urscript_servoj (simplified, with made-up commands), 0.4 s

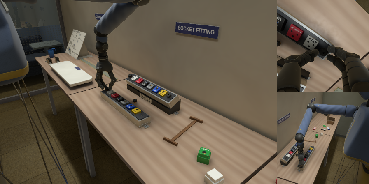R joints 88 3 -118 98 -63 -7 64, 614 144 860, 0 0 -100, -51 86 0, 26, tips 0 -25 177, 15 23 178, -15 23 178. Torso joints 855. Base. Camera 93 -992 1396, 51 75 -43, 82 -58 -4
servoj([1.5273, 0.0533, -2.0558, 1.7178, -1.0980, -0.1186, 1.1129])
rq_move(212)
set_thumb([0.000, -0.025, 0.177])
set_index([0.015, 0.023, 0.178])
set_middle([-0.015, 0.023, 0.178])
set_torso([0.855])
set_base([0.000, 0.000, 0.0000])

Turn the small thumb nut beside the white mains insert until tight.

servoj([1.6113, 0.0008, -2.1731, 1.7288, -0.9701, -0.0578, 0.3290])
set_thumb([0.000, -0.024, 0.177])
set_index([0.015, 0.023, 0.179])
set_middle([-0.015, 0.024, 0.178])
set_base([0.000, 0.000, 0.0002])
